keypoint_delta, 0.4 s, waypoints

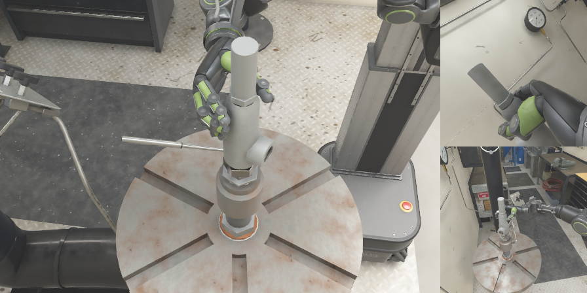R 23 481 394, 60 10 -79, -80 0 -61, 61, tips 16 11 113, 25 87 113, 7 88 114, -11 89 112, -28 89 95. Camera 868, -2 83 56, 100 2 0

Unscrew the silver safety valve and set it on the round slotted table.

R552499523417503420378503488t500500500i500501500m500500500r500501500l500500500
